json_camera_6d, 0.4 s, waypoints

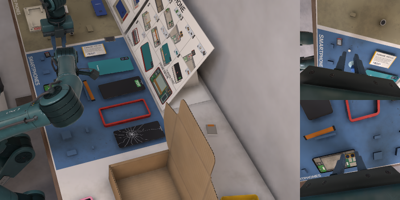R -268 11 1445, -7 67 74, 34 71 -61, 29. L -344 -204 1615, -9 66 74, 93 -21 29, 24. Base. Camera 1151, 8 -66 -75
{"right": {"position": [-0.268, 0.011, 1.445], "rotation": [0.936, -0.212, 0.279, 0.344, 0.714, -0.610], "gripper": 0.029}, "left": {"position": [-0.344, -0.204, 1.615], "rotation": [-0.348, -0.718, 0.603, 0.934, -0.206, 0.293], "gripper": 0.024}, "base": [0.000, 0.000, 0.000]}

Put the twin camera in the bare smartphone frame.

{"right": {"position": [-0.269, 0.012, 1.447], "rotation": [0.936, -0.213, 0.279, 0.344, 0.714, -0.610], "gripper": 0.026}, "left": {"position": [-0.344, -0.204, 1.615], "rotation": [-0.348, -0.718, 0.603, 0.934, -0.207, 0.293], "gripper": 0.024}, "base": [0.000, 0.000, 0.000]}
